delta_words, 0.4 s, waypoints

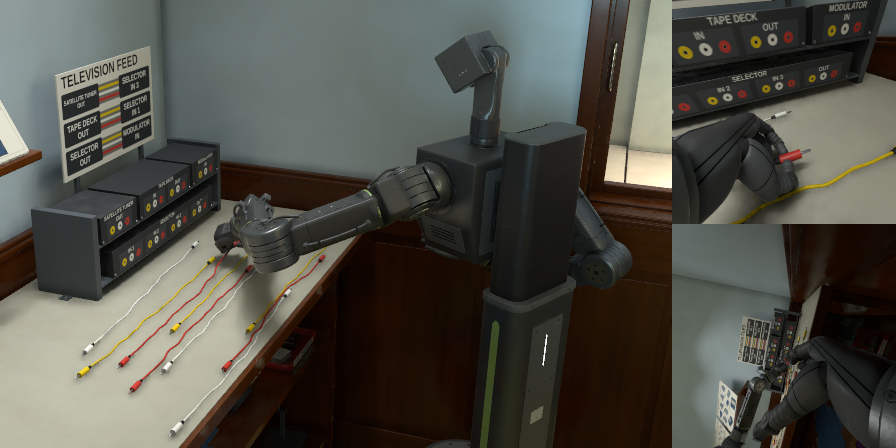R 295 829 2113, -65 -50 -57, -72 18 67, 81, tips 13 -11 103, 18 89 104, 4 90 105, -10 90 102, -23 87 86. L -230 864 2076, 15 84 53, 96 -1 -27, 2, tips 15 -27 91, 16 -46 92, 5 -37 56, -8 -35 49, -18 -34 45. Base. Camera 892, 1 36 93, 100 -3 0

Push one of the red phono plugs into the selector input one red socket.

R right 0t500500500i500500500m499500500r500500500l500501500 L left 17 up 41 near 19 tipnear 2 ccw 14 tipright 9 close 1t500496498i500503499m500500501r500500500l501501500 B500499500
